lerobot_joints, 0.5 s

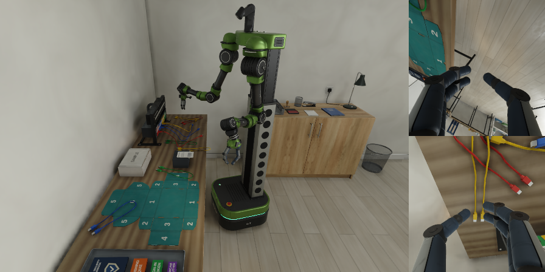R joints 47 17 84 -34 -81 -116, 395 -648 902, 4 0 -100, 36 93 1, 22, tips 0 -20 145, 12 19 147, -12 19 147. L joints 33 -23 128 -28 -111 -35, 282 427 921, 33 34 -88, -94 6 -33, 22, tips 0 20 146, 12 -19 147, -12 -19 147. Torso joints 706. Base. Camera 706 1508 1706, -21 -86 -46, -97 24 -1
{"right_j1.pos": 47.4, "right_j2.pos": 16.9, "right_j3.pos": 83.9, "right_j4.pos": -34.4, "right_j5.pos": -81.0, "right_j6.pos": -116.0, "right_grip.pos": 18, "right_thumb_x.pos": 0.0, "right_thumb_y.pos": -20.4, "right_thumb_z.pos": 145.4, "right_index_x.pos": 11.5, "right_index_y.pos": 19.1, "right_index_z.pos": 146.8, "right_middle_x.pos": -11.5, "right_middle_y.pos": 18.8, "right_middle_z.pos": 146.7, "left_j1.pos": 33.2, "left_j2.pos": -22.8, "left_j3.pos": 127.9, "left_j4.pos": -28.4, "left_j5.pos": -110.7, "left_j6.pos": -34.9, "left_grip.pos": 18, "left_thumb_x.pos": 0.0, "left_thumb_y.pos": 20.4, "left_thumb_z.pos": 145.7, "left_index_x.pos": 11.5, "left_index_y.pos": -18.9, "left_index_z.pos": 146.5, "left_middle_x.pos": -11.5, "left_middle_y.pos": -18.9, "left_middle_z.pos": 146.5, "t1.pos": 706.0, "forward.pos": 0.0, "left.pos": 0.0, "turn_left.pos": 0.0}

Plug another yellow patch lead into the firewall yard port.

{"right_j1.pos": 42.4, "right_j2.pos": 28.7, "right_j3.pos": 58.3, "right_j4.pos": -38.5, "right_j5.pos": -74.0, "right_j6.pos": -98.2, "right_grip.pos": 18, "right_thumb_x.pos": 0.0, "right_thumb_y.pos": -20.7, "right_thumb_z.pos": 145.3, "right_index_x.pos": 11.5, "right_index_y.pos": 18.8, "right_index_z.pos": 146.7, "right_middle_x.pos": -11.5, "right_middle_y.pos": 19.0, "right_middle_z.pos": 146.6, "left_j1.pos": 33.3, "left_j2.pos": -22.9, "left_j3.pos": 128.0, "left_j4.pos": -28.4, "left_j5.pos": -110.6, "left_j6.pos": -35.0, "left_grip.pos": 17, "left_thumb_x.pos": 0.0, "left_thumb_y.pos": 20.0, "left_thumb_z.pos": 145.8, "left_index_x.pos": 11.5, "left_index_y.pos": -18.7, "left_index_z.pos": 146.8, "left_middle_x.pos": -11.5, "left_middle_y.pos": -18.7, "left_middle_z.pos": 146.8, "t1.pos": 706.0, "forward.pos": 0.0, "left.pos": 0.0, "turn_left.pos": 0.0}
